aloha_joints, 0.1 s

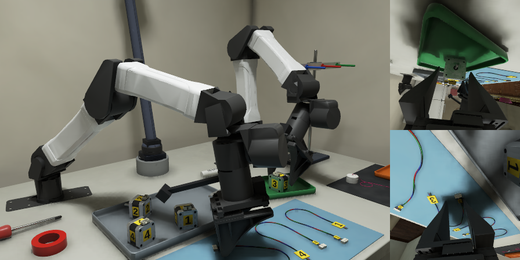R joints 35 52 52 66 87 -32, 470 -36 16, 12 14 -98, -92 40 -5, 35. L joints -6 -6 134 48 49 -84, 304 247 36, 13 -65 -75, 98 18 2, 66. Camera 939 -328 366, -87 44 -23, 45 89 -1
[-0.109, -0.110, 2.334, 0.835, 0.852, -1.469, 0.88, 0.603, 0.915, 0.904, 1.148, 1.525, -0.557, 0.46]

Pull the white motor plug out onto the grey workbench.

[-0.130, -0.132, 2.280, 0.928, 0.852, -1.498, 0.88, 0.605, 0.915, 0.865, 1.205, 1.506, -0.557, 0.46]
